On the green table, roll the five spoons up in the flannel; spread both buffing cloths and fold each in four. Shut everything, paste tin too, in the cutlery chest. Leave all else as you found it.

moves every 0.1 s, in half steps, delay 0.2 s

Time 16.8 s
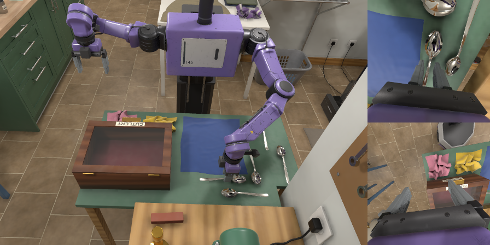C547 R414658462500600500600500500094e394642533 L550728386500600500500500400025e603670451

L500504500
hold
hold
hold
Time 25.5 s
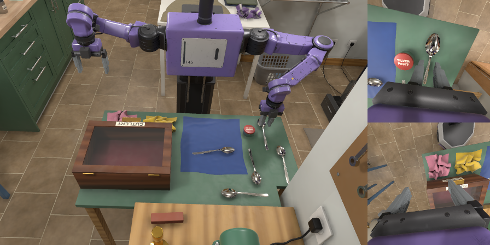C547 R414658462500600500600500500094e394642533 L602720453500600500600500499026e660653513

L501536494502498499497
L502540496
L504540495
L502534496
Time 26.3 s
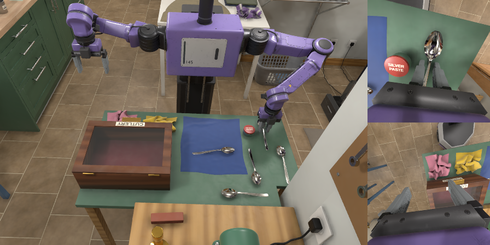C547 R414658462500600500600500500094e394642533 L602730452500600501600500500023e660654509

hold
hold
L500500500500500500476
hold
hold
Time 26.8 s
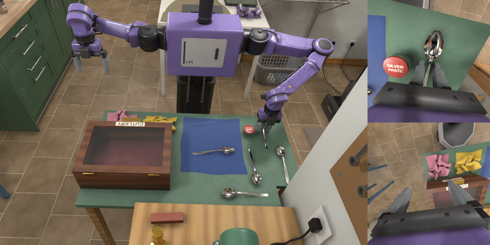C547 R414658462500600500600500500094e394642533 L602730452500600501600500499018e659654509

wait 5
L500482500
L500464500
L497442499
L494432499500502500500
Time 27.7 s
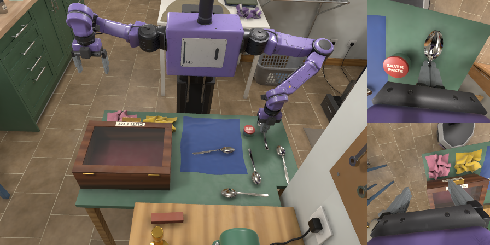C547 R414658462500600500600500500094e394642533 L602729452500600500600500499005e660654510

L490440495500510500500
L483456492500522500500
L475474487500532500500
L467482481500538500500
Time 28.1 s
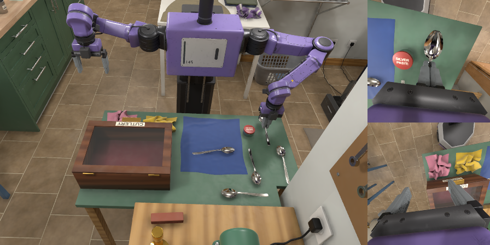C547 R414658462500600500600500500094e394642533 L601719451500600500600500497005e660653510

L456488476500542500500e486510445
L446488471500542500500e483514433
L439490468500542500500
L434492464500542500500
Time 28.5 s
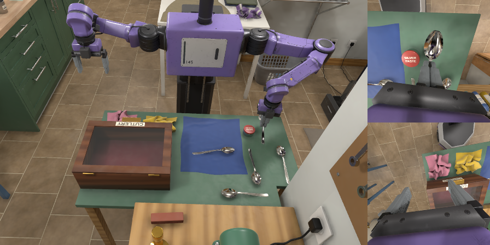C547 R414658462500600500600500500094e394642533 L596716448500600500597500477005e658654502

L429494462498544501500
L428496461498544501500
L429496462498542501500
L430496464498542501500e454512425
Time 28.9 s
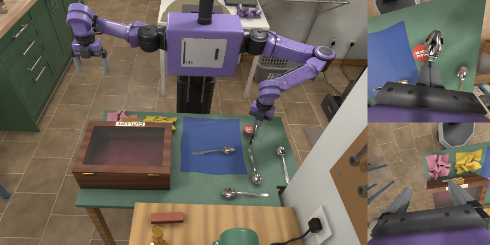C547 R414658462500600500600500500094e394642533 L585715443500600500589500454005e653656489

L432496465500542500500e456512431
L435498465500542500500e455516436
L435500465500542500500
L434502466498544501500
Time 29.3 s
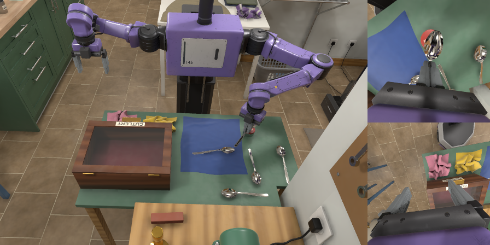C547 R414658462500600500600500500094e394642533 L574715437500600500576500435005e646657477

L431502466498544501500
L431502466498544501500
L429504467500542500500e441516448
L431506466500542500500
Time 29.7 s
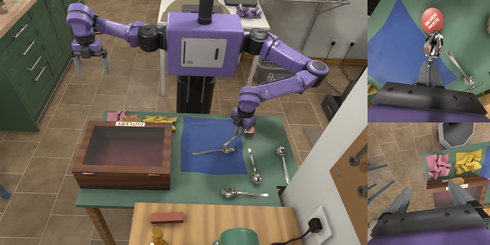C547 R414658462500600500600500500094e394642533 L564715431500600500558500419005e638659468

L434508466500542500500
L437508469498542501500
L444510472498542501500
L451512475498542501500e453520475
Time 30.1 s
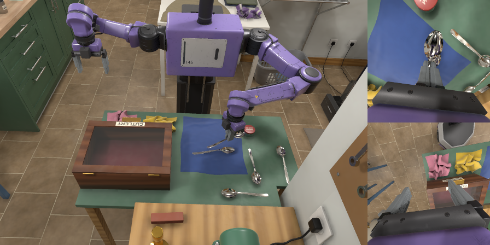C547 R414658462500600500600500500094e394642533 L553716426501600501538500407005e628661460

L460518478498536501500e460526483
L470526483498528501500
L478534488498518501500
L487536491500512500500
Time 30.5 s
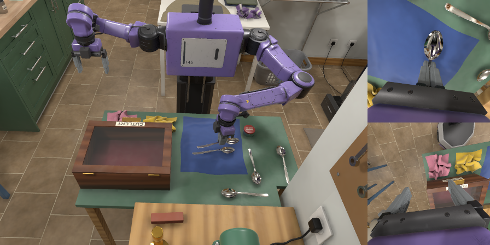C547 R414658462500600500600500500094e394642533 L545718422500600500517500401005e621665457

L492528495500506500500
hold
hold
hold
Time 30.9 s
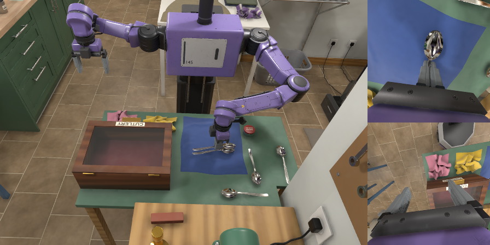C547 R414658462500600500600500500094e394642533 L543723420500600500510500401005e619667456

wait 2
L500502500
L500504500
L501508502
L501510502
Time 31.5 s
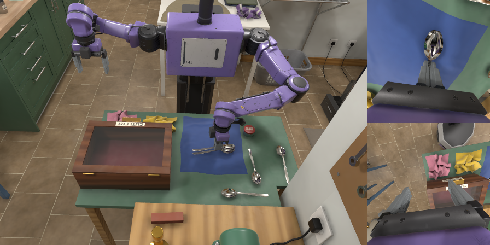C547 R414658462500600500600500500094e394642533 L543724420500600500510500401005e619668456

L499512503
L498512501
L498510501
L500508500
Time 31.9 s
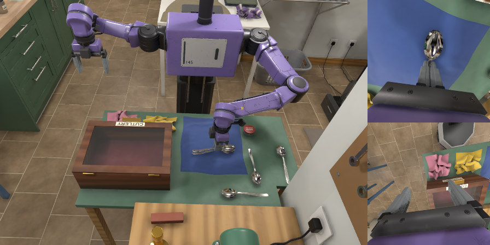C547 R414658462500600500600500500094e394642533 L543725420500600500510500401005e619668456

hold
hold
hold
hold
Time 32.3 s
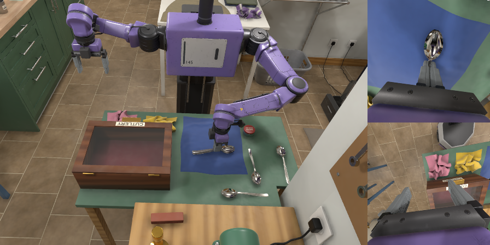C547 R414658462500600500600500500094e394642533 L543727420500600500510500401005e619669456

L500500500500500500512
hold
hold
hold
hold
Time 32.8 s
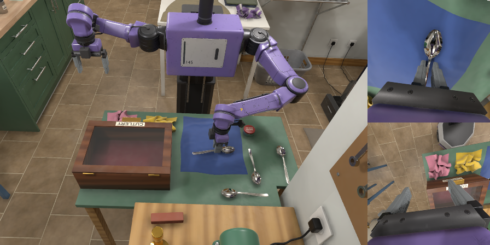C547 R414658462500600500600500500094e394642533 L543727420500600500510500401017e619669456

hold
L501482502e503498501
L501466502
L501452502500498500500
L506448501500494500503
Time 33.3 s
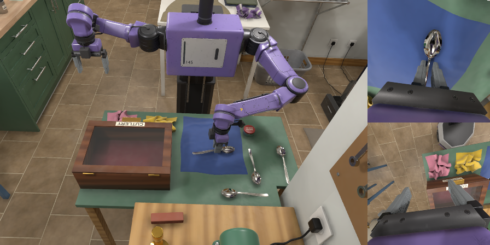C547 R414658462500600500600500500094e394642533 L543726420500600500510500401017e619668456

L513454499500482500500
L525466498500472500500e520478506
L538476497503464501500e529482512
L553482497503460501500e539488520
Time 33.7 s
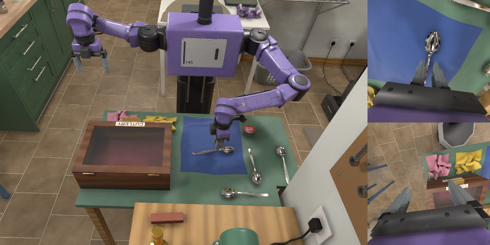C547 R414658462500600500600500500094e394642533 L544718420500600500515500401020e621664456

L568484495500458500500
L577486494500458500503
L586490493500458500500
L591492494502458499500e557488542
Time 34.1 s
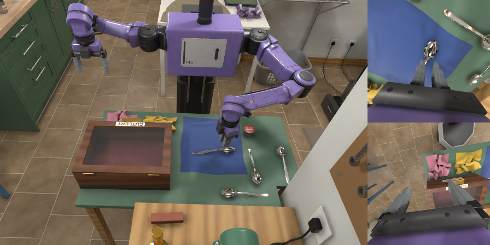C547 R414658462500600500600500500094e394642533 L552715420500600500536500407020e628661460

L594494492502458499500
L596494491500458500500
L593496490500458500500
L590496492500458500503
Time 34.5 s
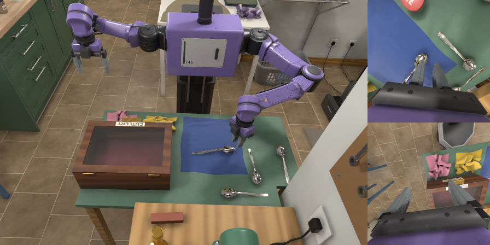C547 R414658462500600500600500500094e394642533 L567714419500600500557500418023e637659467

L585500491502458499500e540496544
L579500490502458499500
L576504489502458499500
L573506489500458500500
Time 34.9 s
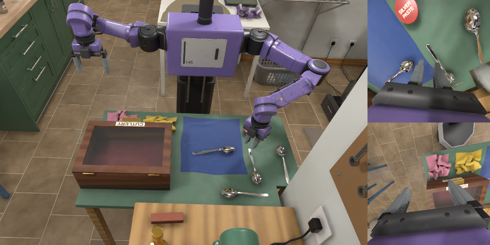C547 R414658462500600500600500500094e394642533 L581713417499600500574501433026e644658474

L572508487500458500500
L574508486499458498500
L573510484499458498500
L573512484500458500500
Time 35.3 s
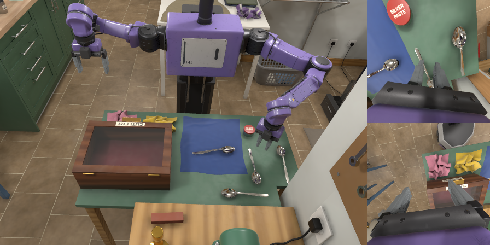C547 R414658462500600500600500500094e394642533 L592714416499600500588501452026e648657479

L572516483500458500500e513508525
L572518483500458500500e512510523
L567518483500462500500e510508520
L561518485500466500500
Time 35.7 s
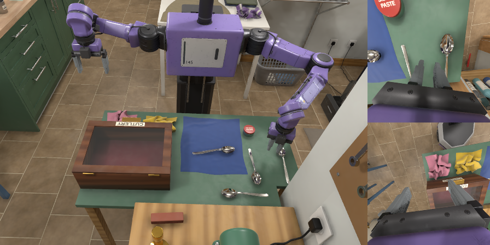C547 R414658462500600500600500501094e394641533 L604716413499600500596501473026e650657483

L551514487500472500500
L538512490500478500500
L523508495499486498500
L512504497
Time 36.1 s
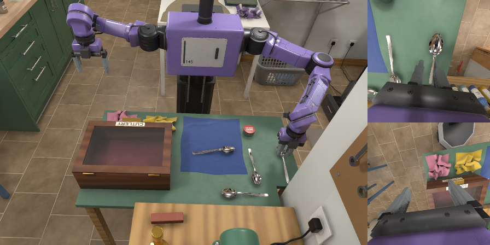C547 R414658462500600500600500500094e394641533 L613719411499600500600501491026e651657485

hold
hold
hold
L500506500
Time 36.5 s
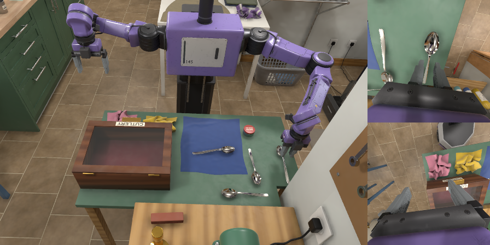C547 R414658462500600500600500500094e394641533 L616720410500600500600500496026e651657486

L500514500500498500500
L501526497500496500500
L502536496500496500497
L502540496500496500500
L502540496500496500500
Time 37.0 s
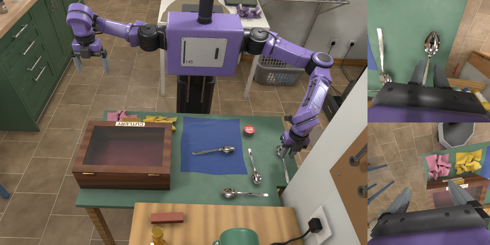C547 R414658462500600500600500500094e394641533 L616723410500600500600500497023e651658485

L503534498500496500500
L502526499
L502516499500498500500
L500508500
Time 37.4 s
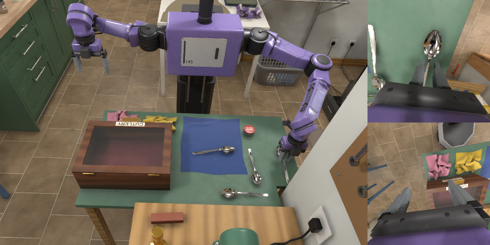C547 R414658462500600500600500500094e394641533 L616729409500600500600500499023e651660484

hold
hold
hold
L500500500500500500476
hold
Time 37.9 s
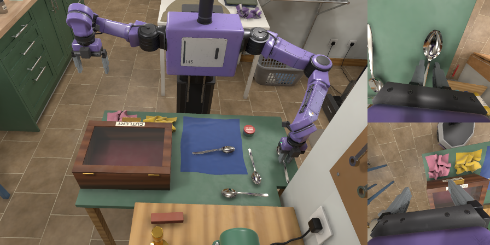C547 R414658462500600500600500500094e394641533 L616730409500600500600500500023e650660484

hold
hold
hold
hold
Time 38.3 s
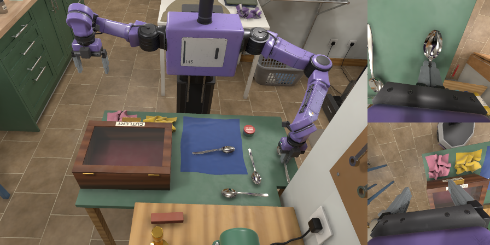C547 R414658462500600500600500500094e394641533 L616730409500600500600500500005e650660484

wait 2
L499482503
L499464506
L498442508
L493432512e508482509
L487440513500510500500e506490510
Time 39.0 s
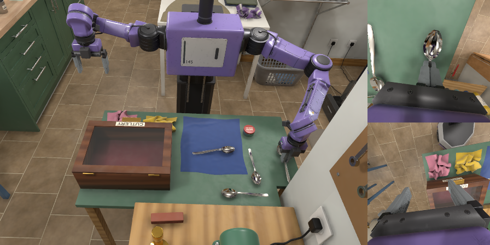C547 R414658462500600500600500500094e394641533 L616727410500600500600500500005e651658485

L479456516500522500500
L469472518500534500500
L455482519500540500500
L439486520500542500500
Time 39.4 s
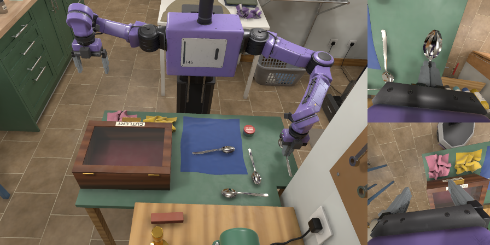C547 R414657462500600500600500500094e394641533 L614718412500600500600500493005e652657486

L427488520500542500500
L417492519502542499500
L413492520503544501500
L411494516501544502500e476508463
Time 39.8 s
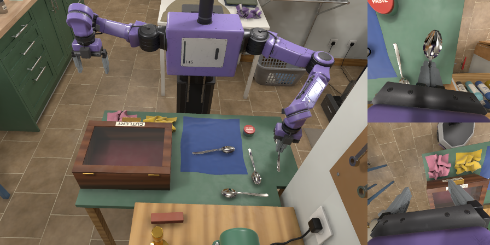C547 R414658462500600500600500500094e394641533 L604716415500600499596500471005e651656484

L408494516501544502500e473512461
L411496514500542500500
L413498513500542500500
L417498510498542501500
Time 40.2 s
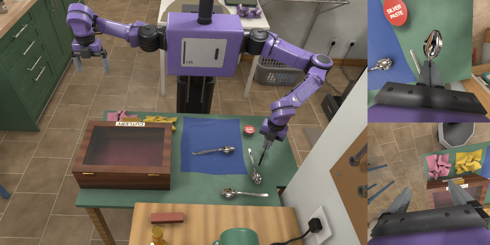C547 R414658462500600500600500500094e394641533 L590715417500600500586500449005e647658478

L420500508498544501500
L419500507498544501500
L416500506500544500500e454514454
L413500505500542500500
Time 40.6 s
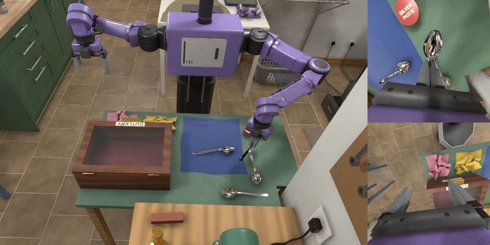C547 R414658462500600500600500500094e394641533 L577715419500600500572500430005e641658471

L413502505500542500500
L413502505500542500500
L418504505500544500500e446514461
L421504506500544500500
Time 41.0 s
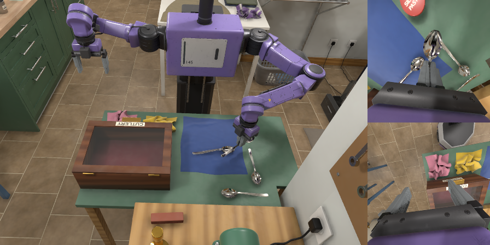C547 R414658462500600500600500500094e394642533 L563715419500600500554500416005e633660464

L427506504498544501500
L436508503498542501500
L444510502498542501500
L458518501500534500500e464524485
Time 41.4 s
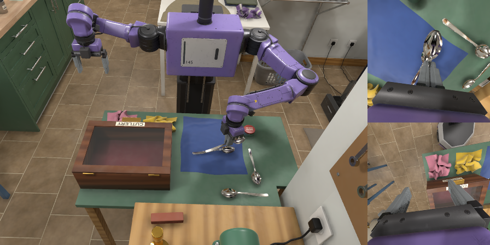C547 R414658462500600500600500500094e394642533 L551716420500600500532500405005e625662458

L468524502501528502500e473526491
L479534501501518502500e481528496
L488536500e491524501
L494530499
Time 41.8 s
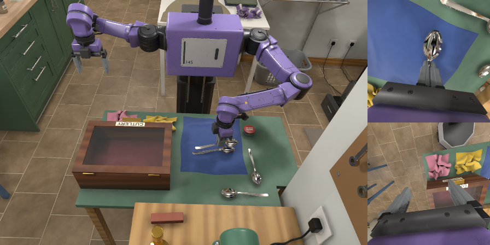C547 R414658462500600500600500500094e394642533 L544719420500600500514500401005e620665456

hold
hold
hold
hold
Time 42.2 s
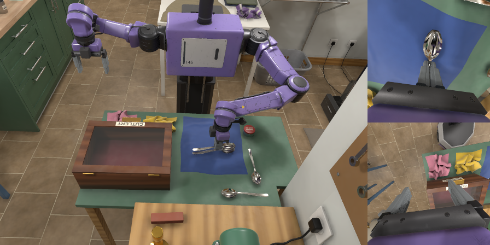C547 R414658462500600500600500500094e394642533 L543723420499600500510500401005e619668456

hold
L501500502499500498500
L501504502
L501506502
L498510501
L498510501
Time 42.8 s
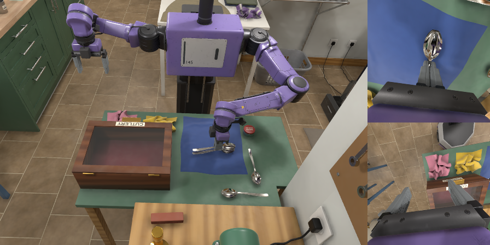C547 R414658462500600500600500500094e394642533 L543723420500600500510500401005e619668456

L498512501500502500500
L501510502
hold
L501504502
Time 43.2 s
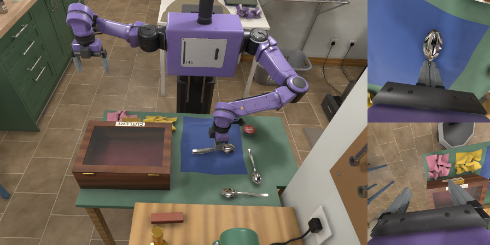C547 R414658462500600500600500500094e394642533 L543725420500600500510500401005e619668456

hold
hold
hold
L500500500500500500512
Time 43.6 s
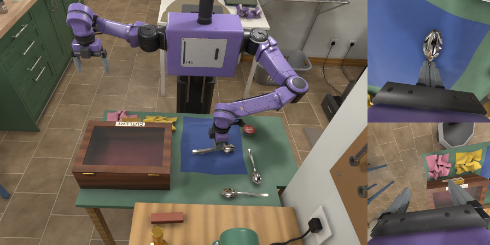C547 R414658462500600500600500500094e394642533 L543726421500600500510500400005e619669456

hold
hold
hold
hold
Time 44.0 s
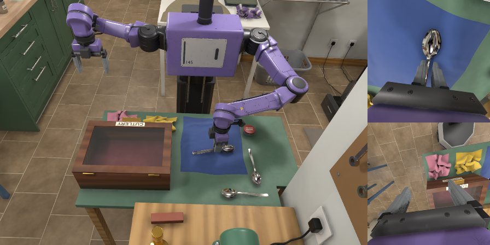C547 R414658462500600500600500500094e394642533 L543726421500600500510500400017e619669456

hold
L500482500
L500466500
L502450499500496500500e501476494
L504446500500492500503e505476497
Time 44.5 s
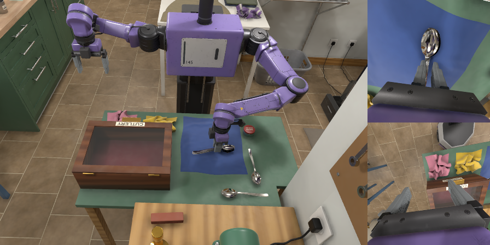C547 R414658462500600500600500500094e394642533 L543725420500600500510500400017e619667456

L510456496500480500500
L516468495500470500500
L522480490500462500500
L530486488500458500500
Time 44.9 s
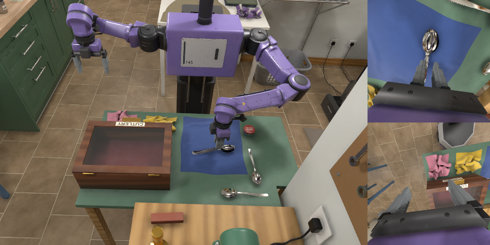C547 R414658462500600500600500500094e394642533 L544717420500600500516500401020e620664456

L537488484500458500500
L543490482500456500503e525490513
L548490479500458500500
L552492477500458500500
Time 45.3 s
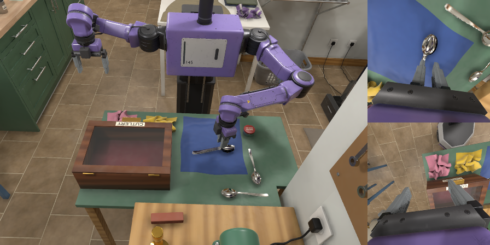C547 R414658462500600500600500500094e394642533 L548715418500600499537499407020e624660457

L550496475500458500500
L550496475500456500500
L549498476500456500500
L549498476500456500503e520494513
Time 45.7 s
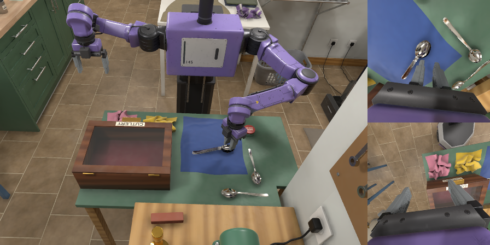C547 R414658462500600500600500500094e394642533 L556714415500600499558499418023e628659460

L545500478500456500500e516496511
L544500479500458500500e517498513
L539502480500458500500e513494509
L539504480500458500500e514496510
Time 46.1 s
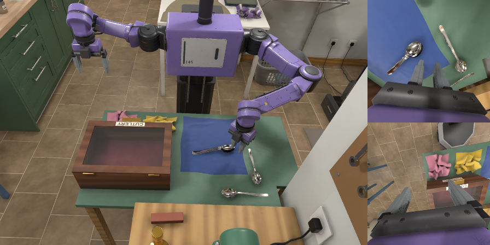C547 R414658462500600500600500500094e394642533 L564713411500600500576500435026e631658462

L539508480500456500500e514496510
L538510478500456500500e510500508
L538512478500456500500
L538512478500458500500
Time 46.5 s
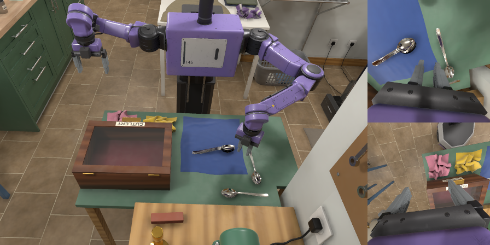C547 R414658462500600500600500500094e394642533 L570714408500600500589500454026e633657463

L538514478500458500500
L538516478500458500500
L535516480500460500500
L533516481500464500500
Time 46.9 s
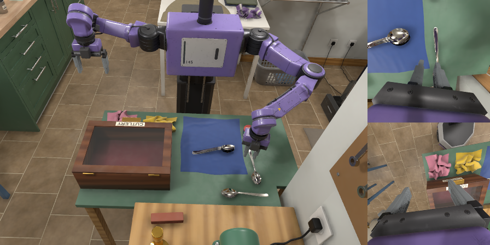C547 R414658462500600500600500500094e394641533 L576716404500600500597500476026e634657464

L525514484500470500500e506506506
L520512487500478500500e501510502
L512508492500486500500
hold
